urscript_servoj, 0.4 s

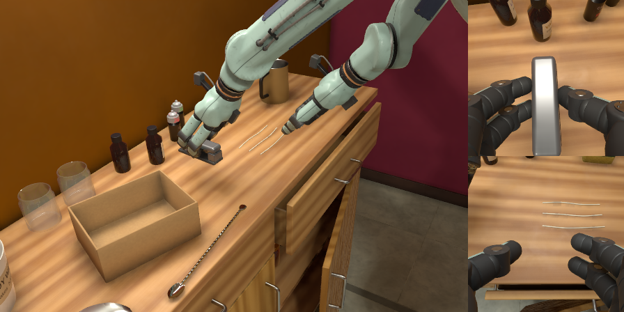R joints -50 43 -26 119 78 -25 49, 640 -16 126, 67 -3 -74, -4 -100 0, 56, tips 0 -40 176, 15 38 178, -15 38 178. L joints -34 56 -44 87 33 21 58, 809 151 104, 55 -2 -84, -5 -100 0, 23, tips 0 23 176, 15 -24 178, -15 -21 177. Torso joints 542. Camera 219 816 604, 51 -68 -52, -82 -57 -5
servoj([-0.8684, 0.7510, -0.4488, 2.0802, 1.3669, -0.4379, 0.8624]) # right
rq_move(161) # right
set_thumb([0.000, -0.040, 0.176]) # right
set_index([0.015, 0.038, 0.178]) # right
set_middle([-0.015, 0.038, 0.178]) # right
servoj([-0.5954, 0.9781, -0.7617, 1.5159, 0.5749, 0.3663, 1.0166]) # left
rq_move(217) # left
set_thumb([0.000, 0.023, 0.176]) # left
set_index([0.015, -0.024, 0.178]) # left
set_middle([-0.015, -0.021, 0.177]) # left
set_torso([0.542])

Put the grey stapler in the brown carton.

servoj([-0.4986, 0.8289, -0.7444, 1.5141, 0.4810, 0.4708, 0.8599]) # left
rq_move(241) # left
set_thumb([0.000, 0.010, 0.171]) # left
set_index([0.015, -0.012, 0.174]) # left
set_middle([-0.015, -0.012, 0.174]) # left
